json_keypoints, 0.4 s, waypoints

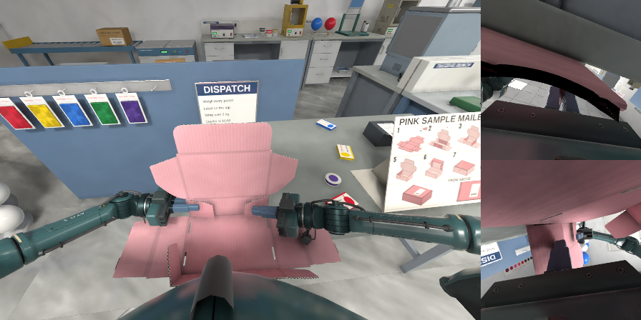R 398 -87 851, 40 86 -32, -91 42 1, 0. L 432 92 858, -7 -100 -4, 99 -6 -10, 7. Base. Head -6 42. Camera 112 -9 1317, 74 -8 -67, -11 -99 0
{"right": {"points": [350.5, -190.1, 888.7, 407.0, -90.9, 850.7, 388.9, -82.5, 850.8]}, "left": {"points": [439.8, 211.4, 863.8, 445.0, 90.9, 857.2, 418.2, 92.7, 859.8]}, "base": [0.0, 0.0, 0.000], "head": [-0.106, 0.734]}

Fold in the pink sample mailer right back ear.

{"right": {"points": [314.8, -252.6, 891.6, 371.5, -153.6, 853.4, 353.4, -145.1, 853.5]}, "left": {"points": [439.4, 211.8, 860.8, 444.0, 91.5, 852.7, 419.8, 92.9, 854.9]}, "base": [0.1, -0.1, 0.000]}
